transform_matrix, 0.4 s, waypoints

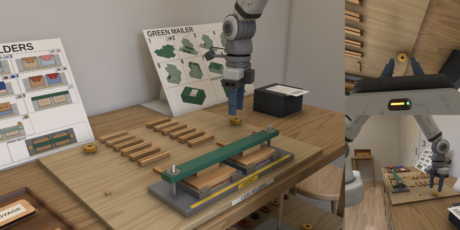R 540 -201 883, 0 0 -100, 14 -99 0, 46. Base. Camera 101 644 1191, 59 -74 -33, -79 -62 -2
matrix: 0.990 0.143 -0.004 0.540 0.143 -0.990 0.001 -0.201 -0.004 -0.002 -1.000 0.883; gripper: 0.046
base: 0.000 0.000 0.000

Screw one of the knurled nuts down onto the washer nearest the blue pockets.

matrix: 0.990 0.139 -0.003 0.539 0.139 -0.990 -0.001 -0.201 -0.003 0.000 -1.000 0.851
